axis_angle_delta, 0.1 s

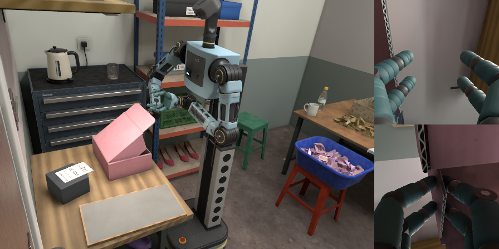R 464 -93 140, 95 29 -8, -29 96 6, 0, tips 18 -5 131, 19 8 131, -19 9 131, -19 -5 130. L 343 22 314, 97 11 19, -20 3 98, 54, tips 19 35 131, 19 -35 131, -19 -35 131, -19 35 131. Base. Camera 769 1182 823, -43 -78 -45, -90 43 9

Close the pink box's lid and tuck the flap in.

right position: 0.0 0.0 0.0; rotation: 0.88 -0.33 0.35 0.2; thumb: 0.0 1.6 -0.8; index: 0.0 -2.5 -1.5; middle: 0.0 -2.5 -1.6; ring: 0.0 1.7 -0.9
left position: 3.3 -0.1 0.6; rotation: 0.70 0.71 0.09 4.0; gripper: 5.4; thumb: 0.0 0.0 0.0; index: 0.0 -0.1 0.0; middle: 0.0 0.0 0.0; ring: 0.0 0.1 0.0
base: 0.0 0.0 0.0
